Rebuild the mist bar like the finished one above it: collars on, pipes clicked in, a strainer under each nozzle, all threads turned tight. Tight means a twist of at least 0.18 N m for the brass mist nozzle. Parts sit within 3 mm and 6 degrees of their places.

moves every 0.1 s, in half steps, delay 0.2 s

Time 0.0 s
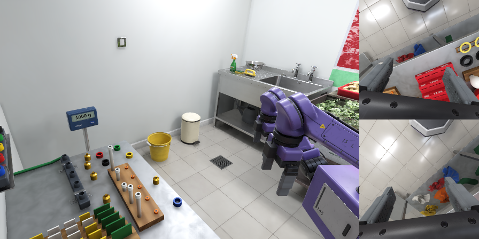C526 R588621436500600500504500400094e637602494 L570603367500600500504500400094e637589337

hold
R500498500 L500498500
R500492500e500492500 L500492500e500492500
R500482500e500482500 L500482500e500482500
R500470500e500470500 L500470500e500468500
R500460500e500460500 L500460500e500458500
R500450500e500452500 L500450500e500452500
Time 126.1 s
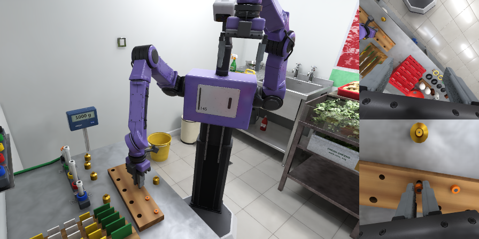C526 R461660421500600500581500441015e465538469 L541531404500600500596500472094e591517459

R396422518
R382438518
R378442518e445500555
R378444518e447504551
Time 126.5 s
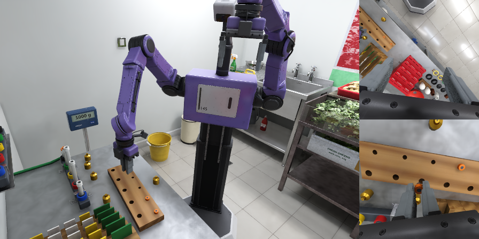C526 R447644423500600500581500441015e460530480 L542531405500600500596500472094e591517459

R380442518e451508547
R380442520
R380442518
R378442518
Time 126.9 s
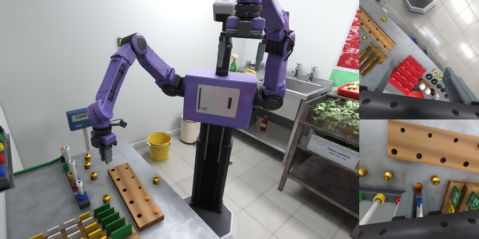C526 R426634426500600500581500441015e450530490 L541531405500600500596500472094e591517459

R378444518
R378444518
R382444518
R394448516
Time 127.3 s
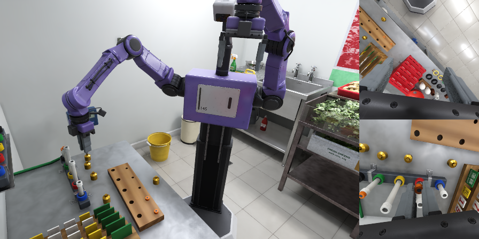C526 R405624429500600500581500441015e444533495 L541531405500600500596500472094e591517459

R412458514
R444474509
hold
hold
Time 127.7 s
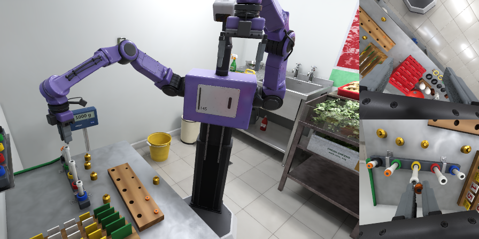C526 R387616432500600500581500441015e439539495 L541531405500600500596500472094e591517459

hold
hold
hold
R500516500
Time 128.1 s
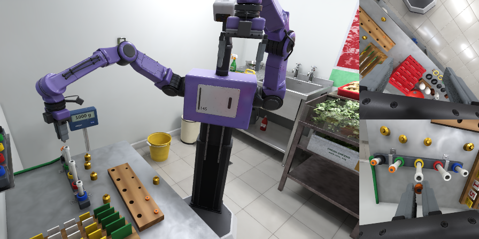C526 R386615432500600500581500441015e438540495 L542531405500600500596500472094e591517459

R500532502e492512502
R502538502e490514500
R502532500
R500524500
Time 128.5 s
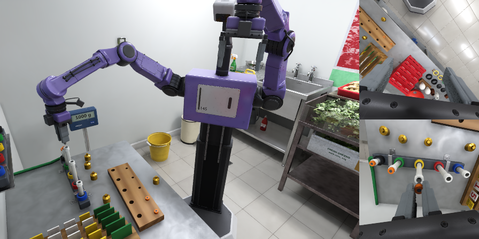C526 R386618433500600500581500441015e438541495 L542531405500600500596500472094e591517459

R502524500
R502524500
R502522500
R500514500
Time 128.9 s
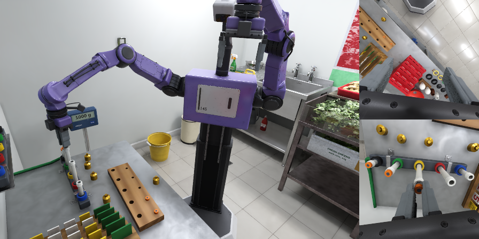C526 R386623433500600500581500441015e436542495 L541531405500600500596500472094e591517459

hold
hold
hold
hold
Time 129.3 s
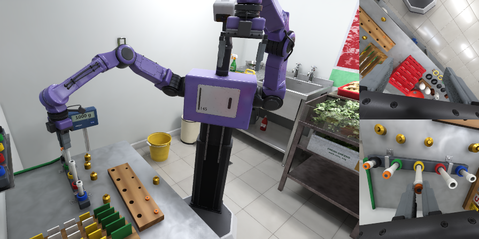C526 R386625433500600500581500441015e436543494 L542531405500600500596500472094e591517459

R498504500500502500520
hold
hold
R500498500
R506482500
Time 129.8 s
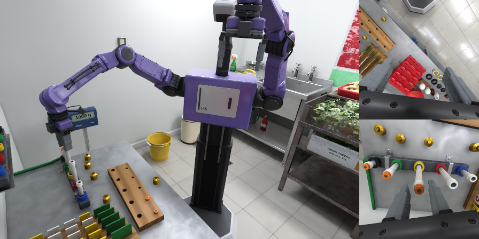C526 R386626433500600500580500441035e436543494 L541531405500600500596500472094e591517459

R514454498
R538444489
R572458477
R601492468
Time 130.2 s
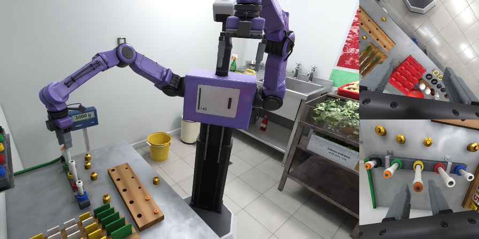C526 R387622432500600500580500441035e437542495 L541531405500600500596500472094e591517459

R615522464e534468487
R619544464
R617554464
R617558464
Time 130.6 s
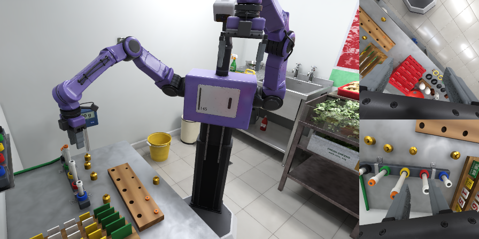C526 R403620427499600500580500440035e443535494 L542531405500600500596500472094e591517459

R615556464
R617556464
R617556464
R617556464
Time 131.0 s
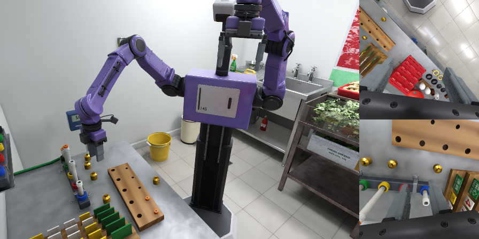C526 R423630421499600500580501440035e449532488 L541531405500600500596500472094e591517459

R617556462e541512447
R615556464
R615556464
R615558464
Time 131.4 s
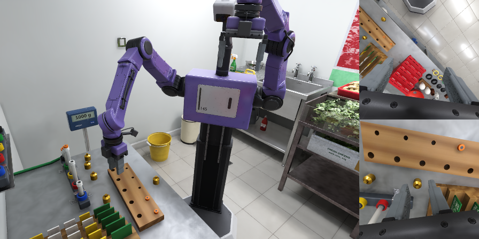C526 R444640414499600500580501441035e458532479 L542531405500600500596500472094e591517459

R613562464
R601564468
R580566474
R552554483
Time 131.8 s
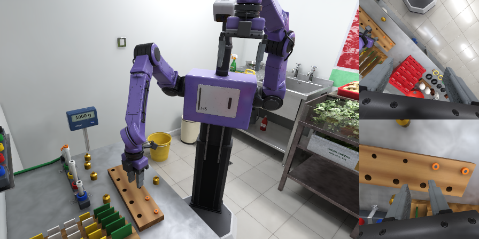C526 R464651408499600500580501441035e467536469 L542531405500600500596500472094e591517459

R526532493
R508512498
hold
hold
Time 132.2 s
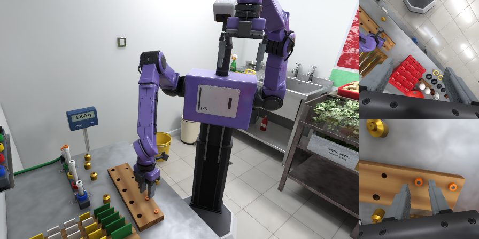C526 R473659405500600500580500441035e473542462 L542531404500600500596500472094e591517459

hold
R500516500
R500532500
R500542500
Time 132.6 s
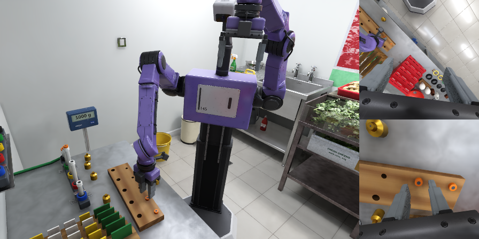C526 R473659405500600500580500441035e473542462 L542531405500600500596500472094e591517459

R500538500
R500524500500498500500
hold
hold
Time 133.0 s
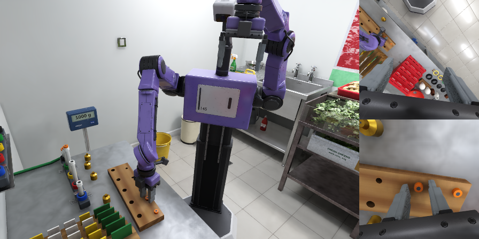C526 R472666405500600500580500441035e473546460 L541531405500600500596500472094e591517459

hold
hold
R500500500500500500478
hold
hold
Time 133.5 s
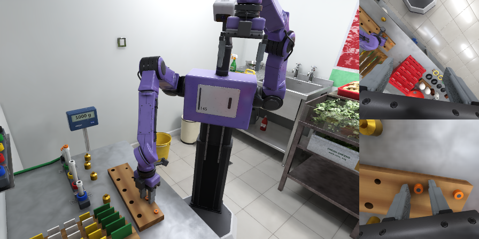C526 R472666405500600500581500441035e473547459 L542531405500600500596500472094e591517459

hold
R500496502
R498470502500500500497
R494440502
R476412502
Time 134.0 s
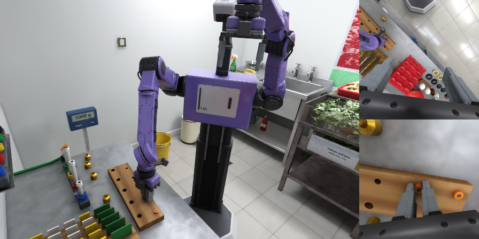C526 R472666405500600500581500441016e473547459 L542531405500600500596500472094e591517459

R452404509
R420412514e451458553
R398430518
R384446518
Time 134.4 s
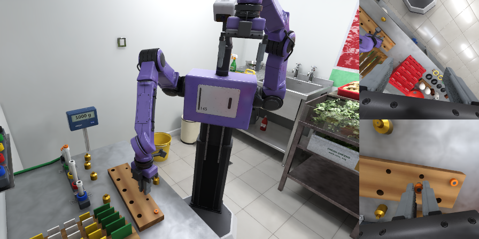C526 R469654406500600500581500441015e471539465 L542531405500600500596500472094e591517459

R378452518
R378452520
R380450520
R380450520
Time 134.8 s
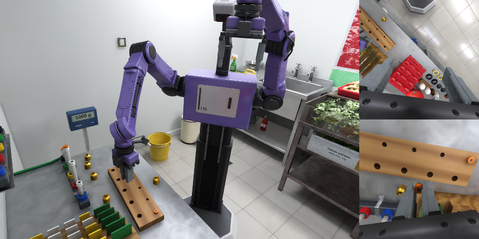C526 R450643409500600500581500441015e461535474 L541531405500600500596500472094e591517459

R380452520
R378452520
R378452520e453520529
R380452518
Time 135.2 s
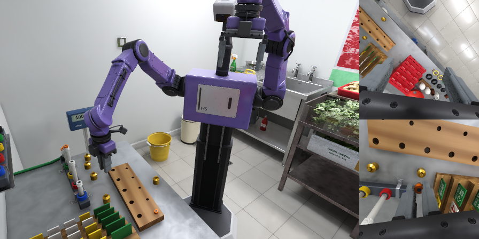C526 R430634412500600500581500441015e452536480 L542531405500600500596500472094e591517459

R384454518
R396458518
R414466514
R446478509
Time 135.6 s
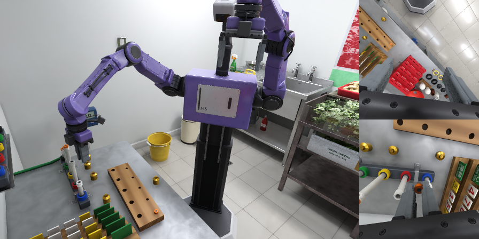C526 R409626415500600500581500441015e445540485 L541531405500600500596500472094e591517459

R474490505
hold
hold
hold
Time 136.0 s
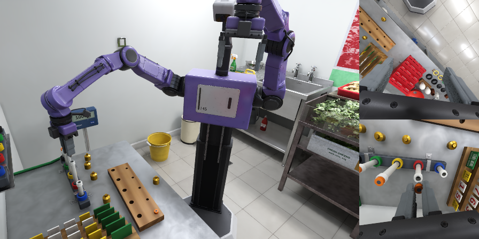C526 R397621417500600500581500441015e441543485 L541531405500600500596500472094e591517459

hold
hold
R500516500
R500532502
R502538502
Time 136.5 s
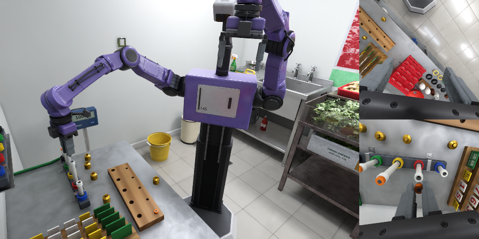C526 R397621417500600500581500441015e441543485 L541531405500600500596500472094e591517459

R500532502
R500526500
R500524500
R502524500
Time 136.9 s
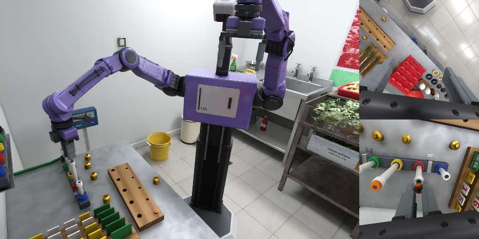C526 R397627418500600500581500441015e441545484 L541531405500600500596500472094e591517459

R500522500
R500514500
hold
hold
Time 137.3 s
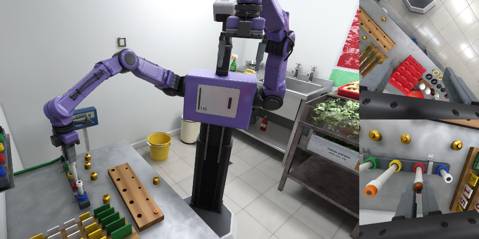C526 R397631418500600500581500441015e440546483 L542531405500600500596500472094e591517459

hold
hold
R500502500500500500520
hold
hold
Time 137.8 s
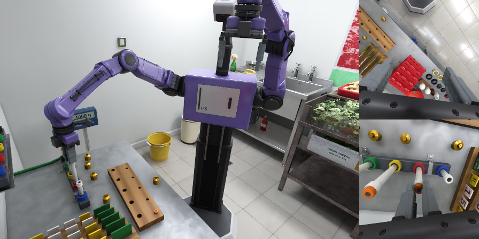C526 R397631418500600500581500441015e440546483 L542531405500600500596500472094e591517459

hold
R504484500
R512458498
R536444489
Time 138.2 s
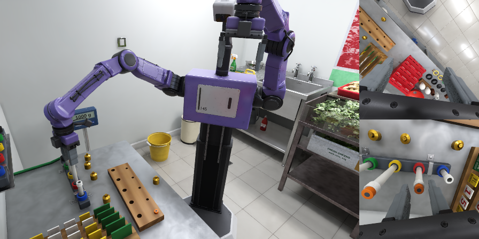C526 R397632418500600500581500441035e440546483 L541531405500600500596500472094e591517459

R570452477
R599480468e536464493
R613512462e538474483
R617536462
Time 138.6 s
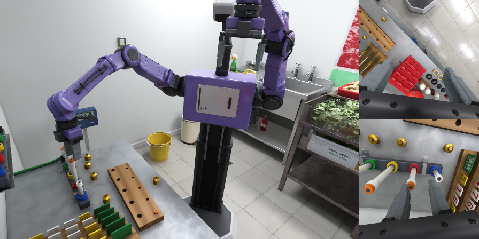C526 R404624415500600500581500441035e443542484 L541531405500600500596500472094e591517459

R615546462
R615548464
R615548464
R617548462
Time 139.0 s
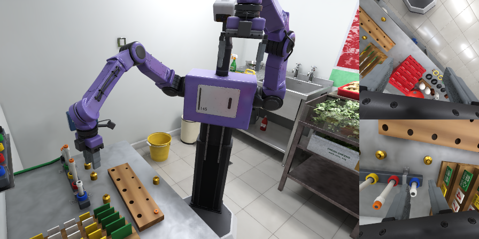C526 R424630409499600500581501441035e450538480 L542531405500600500596500472094e591517459

R617548462
R617548462
R615548462
R615548462
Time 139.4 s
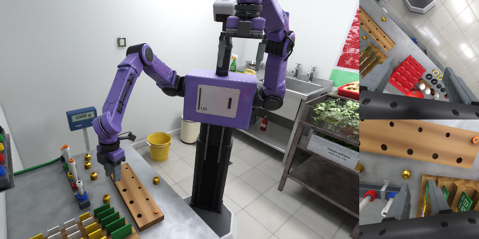C526 R444638402499600500581501441035e459538472 L542531405500600500596500472094e591517459

R615548462e551528455
R615552464
R613556464
R599560468
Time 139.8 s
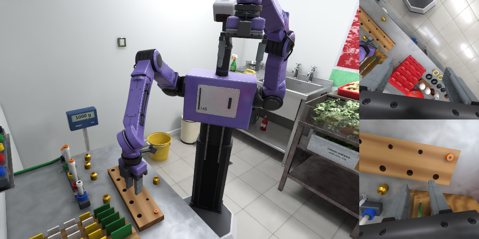C526 R464646396500600500581501441035e469541464 L542531405500600500596500472094e591517459

R580560474
R552548483
R526530491
hold
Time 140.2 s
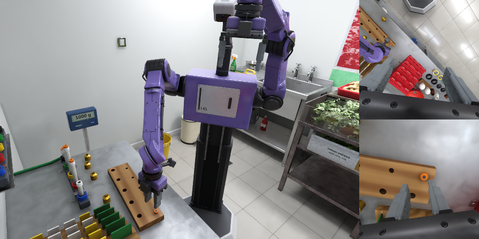C526 R481657390500600500581501441035e478549457 L542531404500600500596500472094e591517459

hold
hold
R500498500
hold
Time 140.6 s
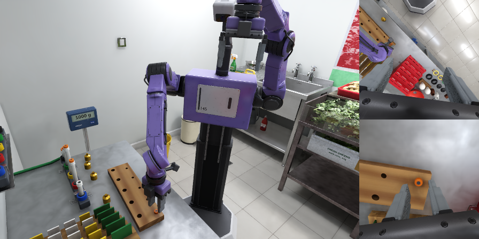C526 R483659390500600500581500441035e480552455 L541531405500600500596500472094e591517459

R500502500
R500516500
R500532502
R500540500
R500538500
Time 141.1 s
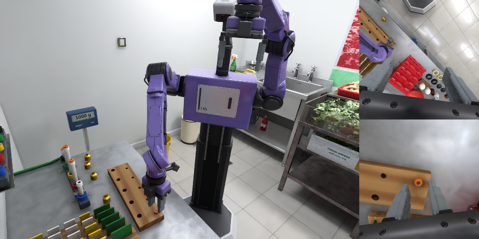C526 R483660390500600500581500441035e480552455 L542531405500600500596500472094e591517459

R500524500
hold
hold
hold
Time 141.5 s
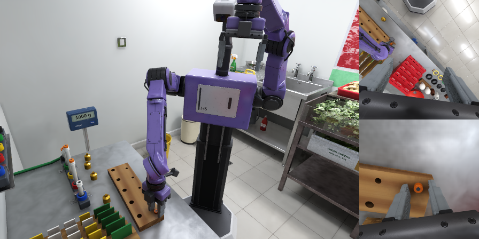C526 R483666390500600500581500441035e480556453 L542531404500600500596500472094e591517459

hold
R500500500500502500478
hold
hold
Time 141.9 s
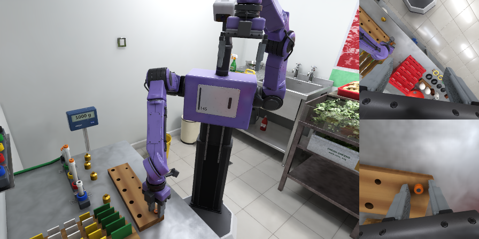C526 R483666390500600500581500441035e480556453 L542531405500600500596500472094e591517459

hold
R500496500
R500472500500500500497
R496442500
R482412502
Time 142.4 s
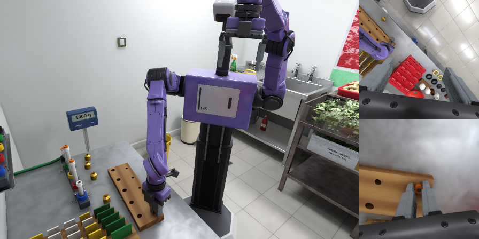C526 R483666390500600500580500441016e480556453 L542531405500600500596500472094e591517459

R464398507
R434406513
R408426518
R388452520
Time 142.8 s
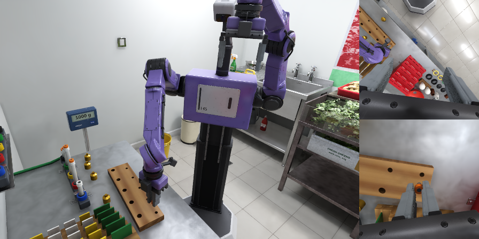C526 R479652390500600500580500441015e479548457 L542531405500600500596500472094e591517459

R380468520e431492531
R376476522e431500529
R376478522
R376478522
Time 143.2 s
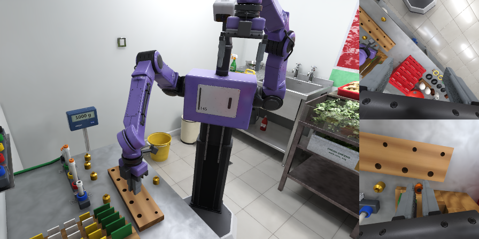C526 R461643394500600500580500441015e470542463 L542531405500600500596500472094e591517459

R376478522
R376478522
R376480522
R376480522
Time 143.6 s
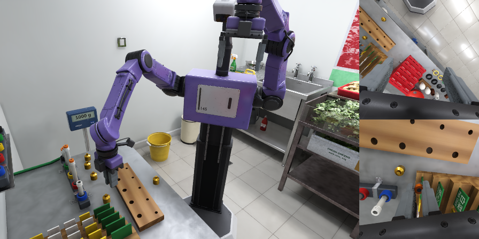C526 R439639397500600500580500440015e459543468 L542531405500600500596500472094e591517459

R380480520
R394482518
R412484516
R444490511
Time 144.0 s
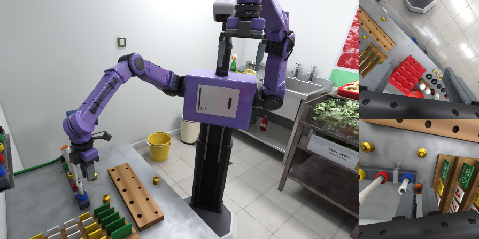C526 R418635401500600500580500441015e450547472 L541531405500600500596500472094e591517459

R474494505500500500500
hold
hold
hold
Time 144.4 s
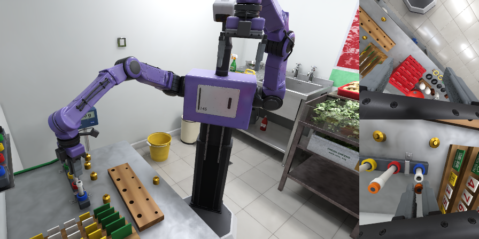C526 R408634403500600500580500441015e446551473 L541531405500600500596500472094e591517459

hold
hold
R500516500
R498532502
R500538502
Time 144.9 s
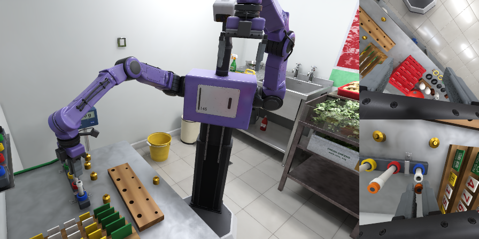C526 R408634403500600500580500441015e446552473 L541531405500600500596500472094e591517459

R498532500
R500526500
R500524500
R502524502
